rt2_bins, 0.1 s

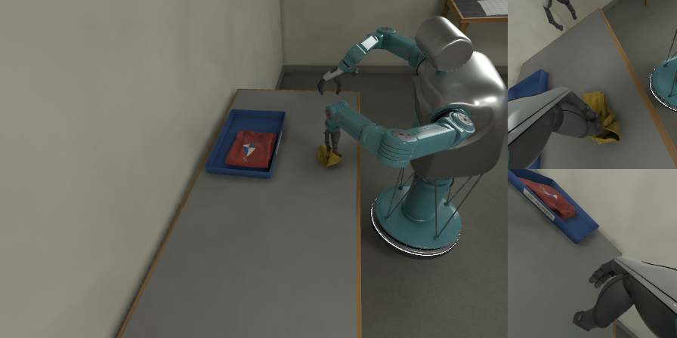R 540 -225 97, 0 1 -100, 100 1 0, 61, tips 15 9 124, 21 85 125, 4 84 125. L 496 195 83, -15 32 -93, -40 85 36, 0, tips 16 -41 126, 22 -54 127, 3 -50 125. Base. Camera 509 1142 962, 25 -65 -72, -97 -23 -12

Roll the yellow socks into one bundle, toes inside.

0 128 128 128 128 128 128 94 128 128 128 128 128 128 128 128 128 128 128 129 129 128 128 255 128 128 128 128 128 128 128 128 128 128 128 128
